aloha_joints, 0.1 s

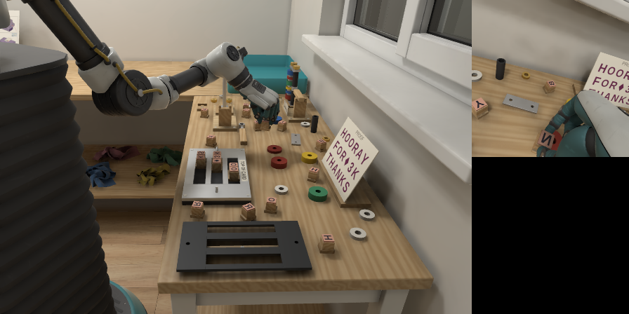R joints 20 14 73 -23 -73 86, 531 -436 82, 26 2 -97, 17 -99 2, 8, tips 15 31 124, 15 62 125, 7 44 64, -10 41 57, -21 41 52. Torso joints 417. Base. Camera -384 -811 473, 79 41 -46, 47 -88 2
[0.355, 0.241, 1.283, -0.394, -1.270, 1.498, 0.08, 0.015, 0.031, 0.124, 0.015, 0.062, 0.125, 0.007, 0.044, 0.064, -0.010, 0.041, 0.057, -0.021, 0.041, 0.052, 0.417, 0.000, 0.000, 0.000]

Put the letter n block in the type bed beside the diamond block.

[0.132, 0.262, 1.580, -0.365, -1.313, 1.446, 0.00, 0.016, 0.045, 0.119, 0.017, 0.048, 0.120, 0.007, 0.045, 0.063, -0.011, 0.042, 0.057, -0.021, 0.041, 0.052, 0.417, 0.000, 0.000, 0.000]
